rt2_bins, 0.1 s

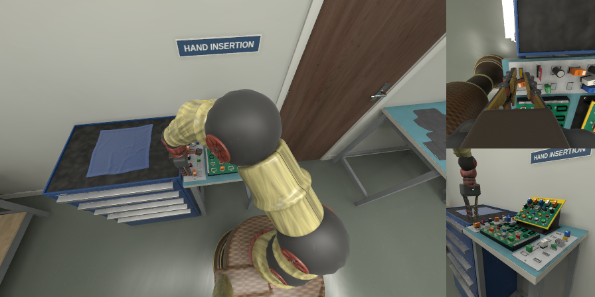R 425 342 63, 0 0 -100, 100 6 0, 18. Camera 47 191 820, 55 -4 -83, -8 -100 0

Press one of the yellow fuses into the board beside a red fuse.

0 128 128 124 128 128 128 220
